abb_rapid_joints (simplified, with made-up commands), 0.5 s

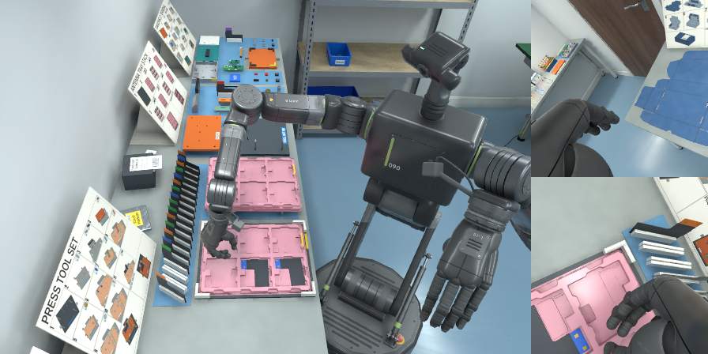R joints 106 58 -120 86 94 -65 55, 486 -364 88, -41 27 -87, 78 -39 -49, 12, tips 15 34 124, 24 60 125, 6 60 126, -10 40 64, -22 39 59. L joints 109 18 -52 57 56 -104 28, 607 165 487, 0 0 -100, -100 0 0, 96, tips 15 12 123, 21 -106 124, 4 -106 125, -13 -107 122, -28 -104 102. Torso joints 291. Base. Camera 1109 106 1095, -64 -37 -67, -53 85 4
T_ROB_R: MoveAbsJ [105.8,58.2,-120.3,86.5,93.8,-65.1,55.3], v10, fine, tool0;
T_ROB_R: g_MoveTo 11.7;
T_ROB_R: Set_thumb [15.0,33.6,124.4];
T_ROB_R: Set_index [23.9,60.2,125.1];
T_ROB_R: Set_middle [6.3,60.4,125.6];
T_ROB_R: Set_ring [-9.8,40.1,63.8];
T_ROB_R: Set_little [-21.7,38.7,59.4];
T_ROB_L: MoveAbsJ [109.5,17.6,-51.9,56.6,55.8,-103.8,28.2], v10, fine, tool0;
T_ROB_L: g_MoveTo 96.0;
T_ROB_L: Set_thumb [15.1,12.0,123.1];
T_ROB_L: Set_index [21.1,-105.7,124.2];
T_ROB_L: Set_middle [4.0,-106.2,125.3];
T_ROB_L: Set_ring [-12.5,-106.9,121.5];
T_ROB_L: Set_little [-28.1,-104.4,102.2];
Set_torso [291.0];
Set_base [0.0,0.0,0.0];

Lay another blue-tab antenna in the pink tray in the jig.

T_ROB_R: MoveAbsJ [107.4,68.2,-116.7,81.9,89.0,-53.6,26.2], v300, fine, tool0;
T_ROB_R: Set_thumb [15.0,34.0,124.4];
T_ROB_R: Set_index [23.9,60.9,125.2];
T_ROB_R: Set_middle [6.3,60.5,125.6];
T_ROB_R: Set_ring [-9.9,40.2,65.3];
T_ROB_R: Set_little [-21.5,38.8,59.6];
T_ROB_L: MoveAbsJ [109.1,17.7,-51.9,56.7,55.8,-103.6,28.2], v10, fine, tool0;
Set_torso [292.6];
